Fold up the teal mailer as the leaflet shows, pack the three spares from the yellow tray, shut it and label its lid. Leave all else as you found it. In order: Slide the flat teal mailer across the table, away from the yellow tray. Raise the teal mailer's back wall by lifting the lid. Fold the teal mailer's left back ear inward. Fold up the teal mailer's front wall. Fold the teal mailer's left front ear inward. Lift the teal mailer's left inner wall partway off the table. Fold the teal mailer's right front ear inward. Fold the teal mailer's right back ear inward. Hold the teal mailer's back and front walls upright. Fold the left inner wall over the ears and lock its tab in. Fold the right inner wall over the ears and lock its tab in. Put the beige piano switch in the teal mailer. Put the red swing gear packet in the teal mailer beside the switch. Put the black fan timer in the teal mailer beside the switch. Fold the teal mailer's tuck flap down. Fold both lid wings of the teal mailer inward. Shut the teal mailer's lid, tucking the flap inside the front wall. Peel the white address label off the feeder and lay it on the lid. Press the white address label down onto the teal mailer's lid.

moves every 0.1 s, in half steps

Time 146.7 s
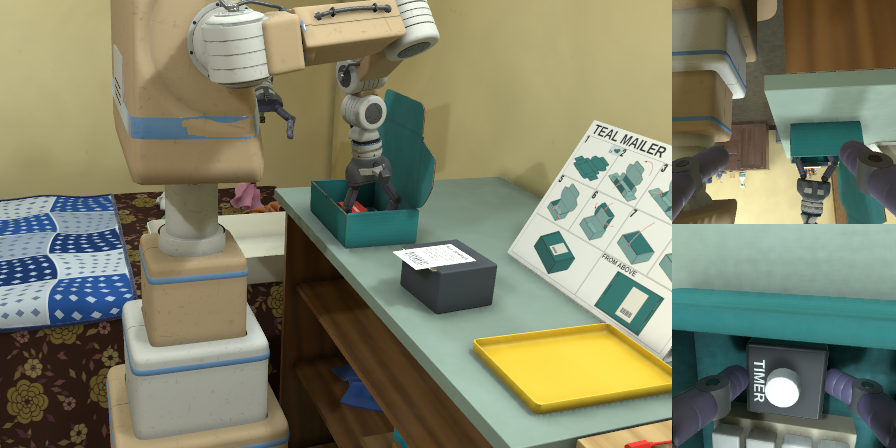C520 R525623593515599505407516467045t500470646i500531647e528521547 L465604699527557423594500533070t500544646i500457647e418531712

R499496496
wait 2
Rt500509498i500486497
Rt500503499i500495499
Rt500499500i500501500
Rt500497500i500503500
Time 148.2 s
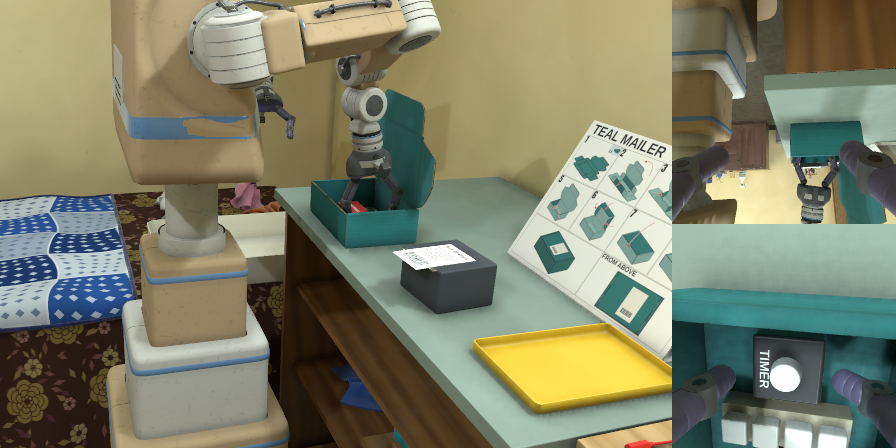C520 R525617593515599505407516467061t500461646i500538647e528519547 L465604699527557423594500533070t500544646i500457647e418531712

R501434496e493448491
R498426498e491446491
R497422496502500502500e494448481 L505494495502500502500
R489418478507498507500 L545478482513506510500
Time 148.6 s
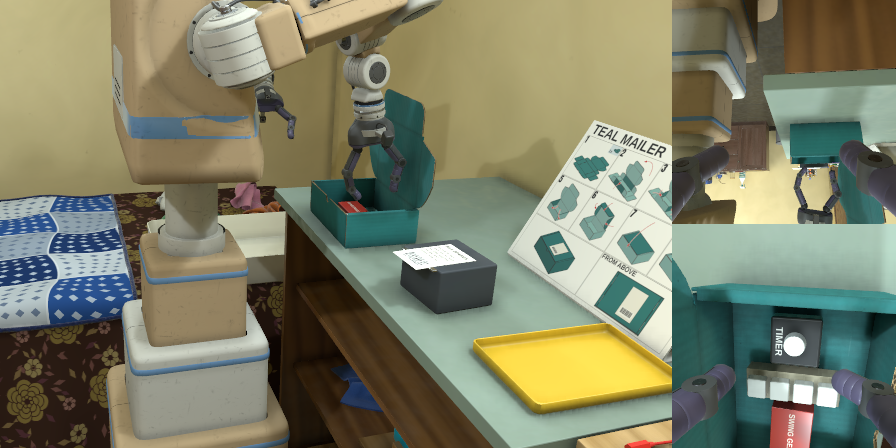C520 R525601592514599507407515467061t500461646i500538647e527507543 L466603698526559423594501533070t500544646i500457647e418530712

R483416461515494512500 L585462467526512520500
R488416452522492515500 L602452457533512523500
R498416451524492515500 L601450451536508521500
R510416451528492516500 L594448446538506517500e577448482
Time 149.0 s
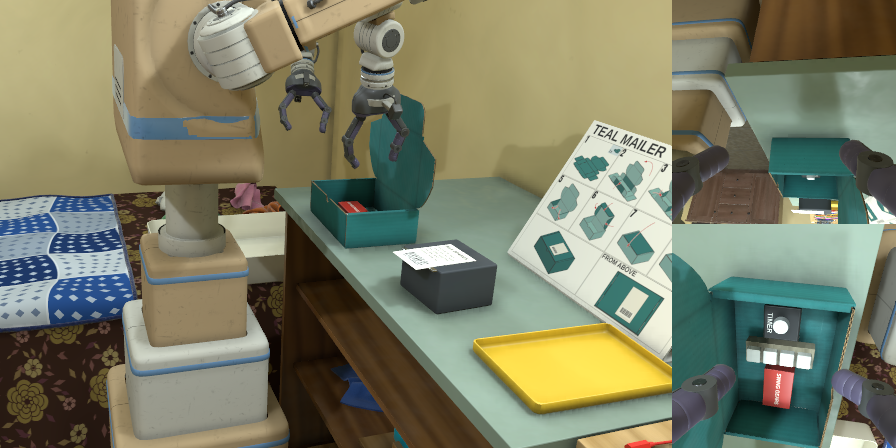C520 R523583583503597524408512464061t500461646i500538647e532498520 L488594690509579439596509526070t500544646i500457647e430523711

R524418453532492516500 L586446443540504515500e582438472
R544426453536490515500 L583438436543500512500e584428461
R564440458543490512500 L580434430545498508500e584418446
R578460472547492510500 L574430429548496502500e579414434
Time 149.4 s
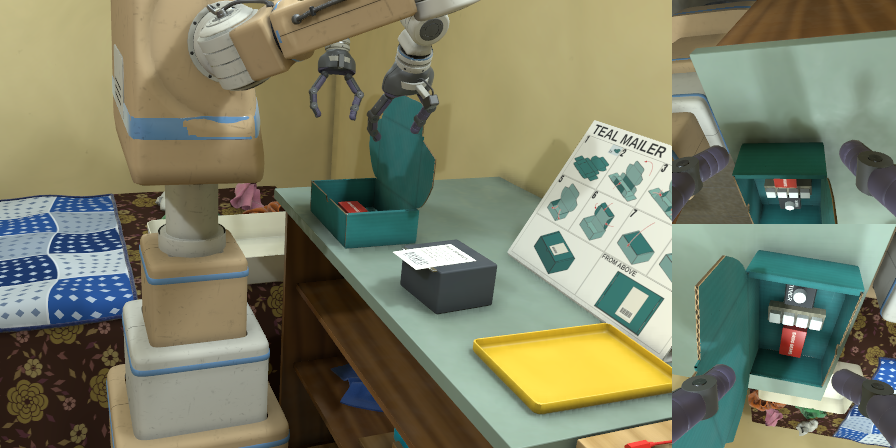C520 R534569575492586551409514461061t500461646i500538647e532502488 L505582677502595468596507528070t500544646i500457647e447508703

R588476487549494508500 L569426432549494496500e575412417
R593488502550496503500 L566424442547492492500e565416406
R587494511547500498500 L561426451542492489500e556426398
R553496509529502498500 L538450471527496491500e533454430
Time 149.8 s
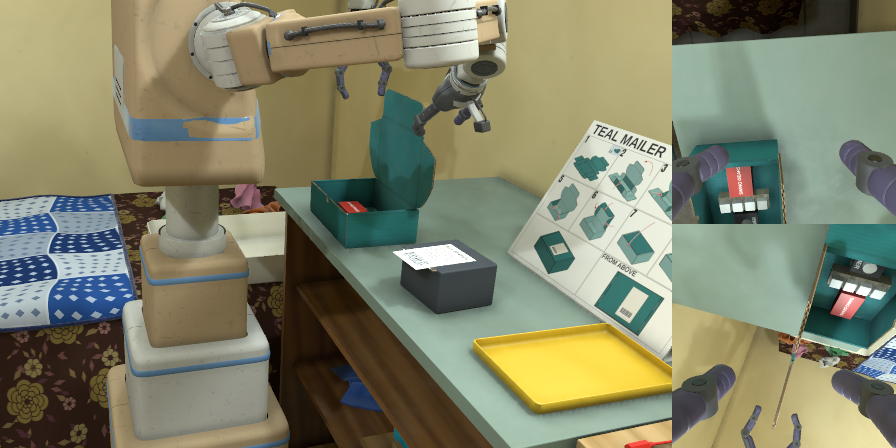C520 R553566576488564576409525465061t500461646i500538647e531516474 L520567665509600501594491533070t500544646i500457647e461489683

R516498504
hold
hold
hold
